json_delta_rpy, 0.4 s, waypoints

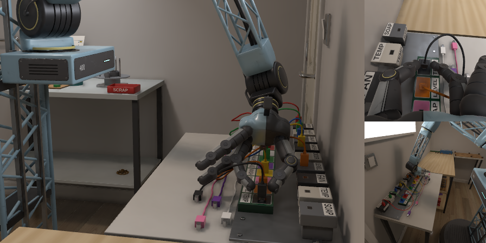R 672 -342 58, -1 -77 -64, -100 0 1, 23, tips 0 -24 176, 30 125 157, 0 22 178, -30 125 157. Base. Camera 673 -1274 394, -17 96 -22, 98 18 0

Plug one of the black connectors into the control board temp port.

{"arm": {"position": {"x": 1.5, "y": -5.4, "z": 2.0}, "rotation": {"roll": 19.6, "pitch": -1.0, "yaw": -1.7}, "thumb": {"thumb_x": 0.0, "thumb_y": 0.2, "thumb_z": 0.1}, "index": {"index_x": 0.0, "index_y": 0.0, "index_z": -0.5}, "middle": {"middle_x": 0.0, "middle_y": -0.1, "middle_z": 0.5}, "ring": {"ring_x": 0.0, "ring_y": -0.8, "ring_z": -0.2}}}
